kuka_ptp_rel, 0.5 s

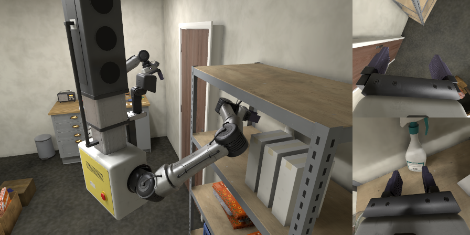R joints 136 39 -121 92 -127 95 87, 621 -375 202, 59 -74 -31, -77 -64 6, 47. L joints 149 36 -119 63 142 -99 105, 510 277 308, 21 -36 -91, -94 20 -29, 94. Torso joints 535. Base. Camera -424 -835 631, 66 65 -37, 70 -71 -1

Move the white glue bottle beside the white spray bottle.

R: PTP_REL {A1 2.11, A2 6.65, A3 5.90, A4 20.35, A5 4.16, A6 -5.13, A7 0.54}
L: PTP_REL {A1 0.00, A2 -0.07, A3 0.01, A4 -0.15, A5 0.01, A6 -0.08, A7 -0.04}
